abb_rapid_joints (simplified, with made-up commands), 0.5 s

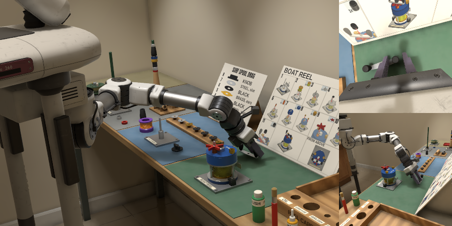R joints -40 91 97 106 122 63 -61, 839 -141 28, 56 -15 -81, -25 -97 0, 38. Torso joints 595. Camera -443 -1269 744, 60 74 -31, 76 -65 -8
MoveAbsJ [-40.1,90.9,97.1,106.5,122.2,62.8,-61.5], v10, fine, tool0;
g_MoveTo 37.7;
Set_torso [594.7];

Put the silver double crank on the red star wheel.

MoveAbsJ [-40.1,90.9,97.1,106.5,122.2,62.8,-61.4], v10, fine, tool0;
g_MoveTo 0.0;
